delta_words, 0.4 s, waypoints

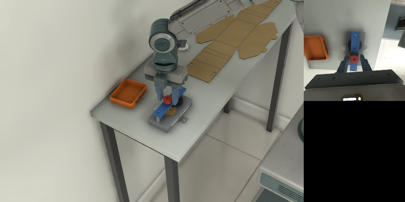R -23 881 884, 0 100 -1, 89 0 -46, 37. Camera 961, -6 71 70, 100 8 0

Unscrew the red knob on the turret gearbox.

R right 0 cw 29 close 32
